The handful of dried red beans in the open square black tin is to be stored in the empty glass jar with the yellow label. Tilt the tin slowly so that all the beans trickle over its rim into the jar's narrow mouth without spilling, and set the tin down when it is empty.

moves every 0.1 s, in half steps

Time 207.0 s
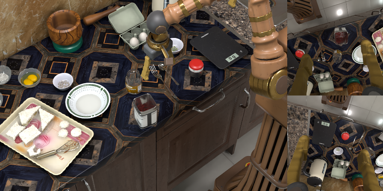C552 R580783588501600501421501439100e655726606 L503801520500600500420501439100e575715525

R506500498 L504500499
L499500496502504499500
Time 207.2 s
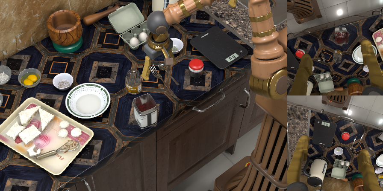C552 R580783588500600501421501439100e655726606 L503801520500600500420500439100e575715525

L493506498506512500500
L485514499512522498500
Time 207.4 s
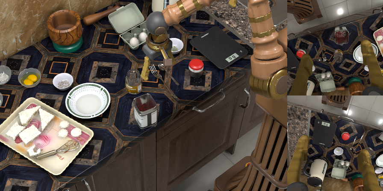C552 R581783588500600500421501439100e655726606 L502802520501600502418502442100e574715524

L477522500518532496500
L470528500519538495500
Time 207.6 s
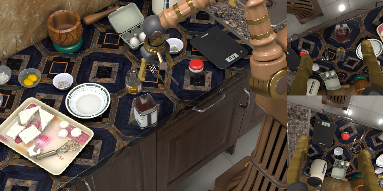C552 R581783588500600500421501439100e655726606 L500804521503600507413506451100e570715521

L466536500522542496500
L466540500522544496500
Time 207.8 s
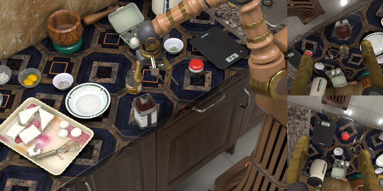C552 R580783588500600500421501439100e655726606 L497807521506599512408510462100e565715515

L466544500524544495500
L466548500524542495500e399546465
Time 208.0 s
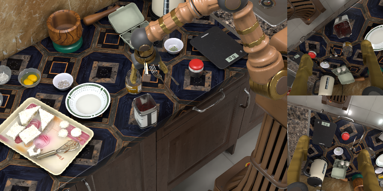C552 R580783588500600500421501439100e655726606 L495810521508598517405513472100e558716510

L466552500524542495500
L468554499522542496500
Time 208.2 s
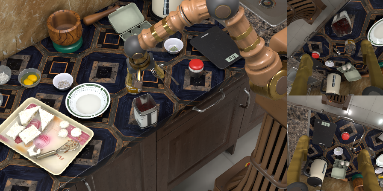C552 R580783588500600500421501439100e655726606 L492814521513597522403516485100e551718505

L468556501522542496500
L470558499522542496500
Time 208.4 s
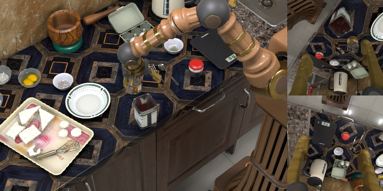C552 R580783588500600500421501439100e655726606 L488820522518595527402519501100e545722500

L470560499524542495500
L471560498524544495500
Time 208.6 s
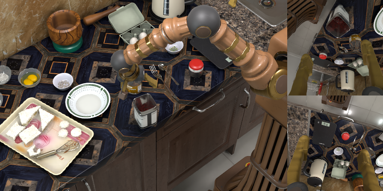C552 R580783588500600500421501439100e655726606 L485825522523592531403520515100e538727496

L474560499524542495500
L476560498523542498500
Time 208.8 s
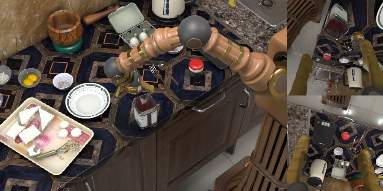C552 R580783588500600500421501439100e655726606 L483830522529589534406520528100e532734493

L478560498523542498500e427606506
L480558497522542496500
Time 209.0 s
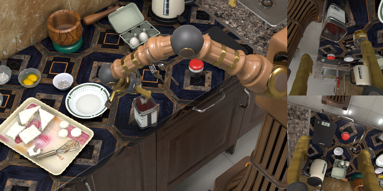C552 R580783588500600500421501439100e655726606 L481834522533588535409519538100e526740490

L484558497524542495500
L487556499524542495500
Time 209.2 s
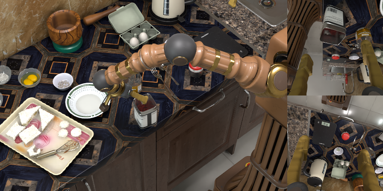C552 R580783588500600500421501439100e655726606 L479841523541584536417517553100e522748490

L490554497524542495500
R502498495 L494550496522542496500
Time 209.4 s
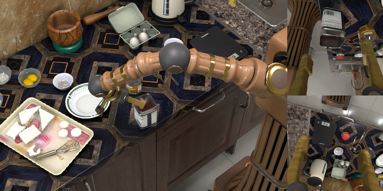C552 R580783588500600500421501439100e655726606 L478845523546581536425514564100e518756489

L497548497522542496500
L502546499522542496500
